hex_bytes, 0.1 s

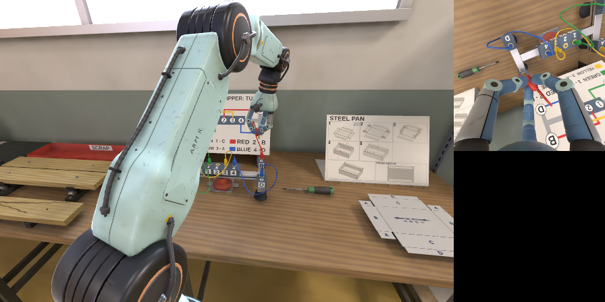R 109 300 718, -15 99 8, -53 -14 84, 10, tips 0 -11 144, 13 6 145, -13 5 145. Base. Camera 578, -1 47 88, 100 3 0

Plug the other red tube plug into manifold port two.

8AB8CD85273E7FF7BCFFF80080080080080080080A8107FA800800800
